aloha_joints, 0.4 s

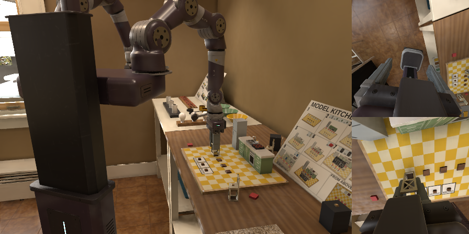R joints 29 54 43 84 50 -1 -19, 336 -346 61, 0 -1 -100, -87 -50 1, 29. L joints -13 36 20 96 0 28 13, 452 98 256, 0 0 -100, 0 -100 0, 94. Torso joints 911. Base. Camera -684 -540 493, 90 33 -28, 34 -94 -2
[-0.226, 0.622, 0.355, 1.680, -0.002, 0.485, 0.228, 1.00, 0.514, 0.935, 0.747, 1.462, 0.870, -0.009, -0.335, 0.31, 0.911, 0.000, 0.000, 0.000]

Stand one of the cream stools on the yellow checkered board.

[-0.226, 0.622, 0.355, 1.679, -0.002, 0.486, 0.228, 1.00, 0.520, 0.928, 0.806, 1.398, 0.864, 0.007, -0.336, 0.19, 0.911, 0.000, 0.000, 0.000]
